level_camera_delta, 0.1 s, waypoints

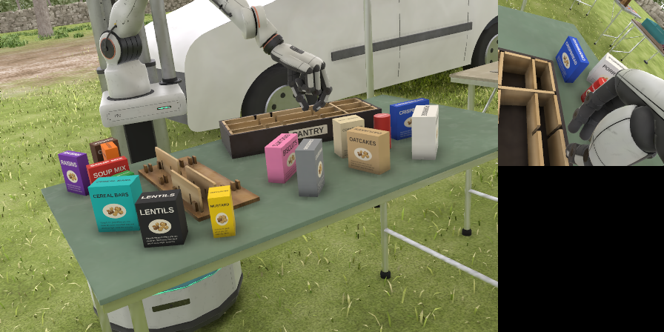R 141 370 1473, 5 100 0, 93 -5 -38, 14, tips 21 49 177, 34 84 178, 9 84 178, -14 57 94, -31 56 85. Base. Camera 491, -4 34 94, 99 12 0

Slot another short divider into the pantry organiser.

R476500476500517501501t500500500i500500500r500500500l500500500 B500500500
